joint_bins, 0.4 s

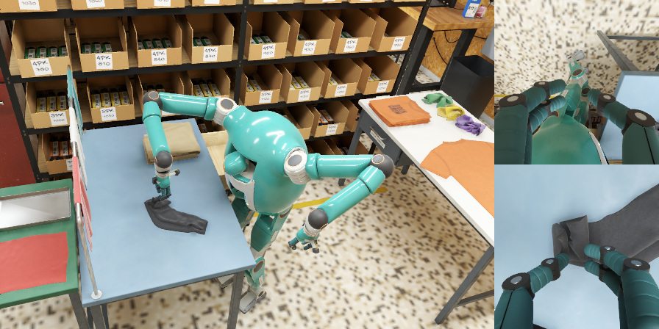R joints 98 62 -95 114 89 -78 -13, 407 -210 895, -2 -17 -98, 8 98 -17, 18, tips 0 -18 145, 12 17 147, -12 17 146. L joints 74 138 -88 138 -63 64 -17, 162 415 961, -11 -24 -97, 91 -41 0, 27, tips 0 23 146, 12 -21 147, -12 -21 147. Torso joints 475. Base. Camera 1125 980 2279, -55 -52 -65, -74 66 10

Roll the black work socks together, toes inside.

109 173 140 136 142 165 84 36 128 128 128 128 128 128 128 128 128 128 128 128 128 128 128 128 54 128 128 128 128 128 128 128 128 128 128 128 128 128
